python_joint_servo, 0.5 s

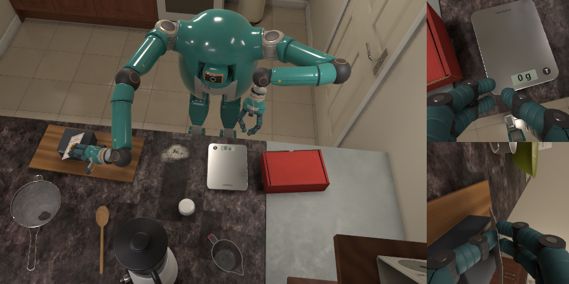R joints 107 43 -123 43 73 -100 118, 595 -511 132, -19 -90 -39, -8 -38 92, 0, tips 0 -7 144, 12 6 146, -12 6 146. L joints 105 75 -69 133 87 -80 158, 420 151 151, 40 -10 -91, -27 -96 -1, 6, tips 0 12 145, 12 -11 146, -12 -11 147. Torso joints 466. Base. Camera 1222 33 1317, -53 -1 -85, -9 100 4
right.servo_j([1.866, 0.751, -2.146, 0.742, 1.279, -1.751, 2.054])
right.gripper.move(0.000)
right.move_thumb(0.000, -0.007, 0.144)
right.move_index(0.012, 0.006, 0.146)
right.move_middle(-0.012, 0.006, 0.146)
left.servo_j([1.824, 1.315, -1.206, 2.326, 1.512, -1.395, 2.764])
left.gripper.move(0.006)
left.move_thumb(0.000, 0.012, 0.145)
left.move_index(0.012, -0.011, 0.146)
left.move_middle(-0.012, -0.011, 0.147)
torso.move(0.466)
base.move(0.000, 0.000, 0.000)

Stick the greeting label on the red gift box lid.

right.servo_j([2.063, 0.931, -2.161, 1.386, 1.155, -1.730, 2.250])
right.move_thumb(0.000, 0.000, 0.141)
right.move_index(0.012, 0.000, 0.143)
right.move_middle(-0.012, -0.001, 0.143)
left.servo_j([1.823, 1.313, -1.207, 2.325, 1.511, -1.395, 2.766])
left.gripper.move(0.007)
left.move_thumb(0.000, 0.013, 0.146)
left.move_index(0.012, -0.011, 0.147)
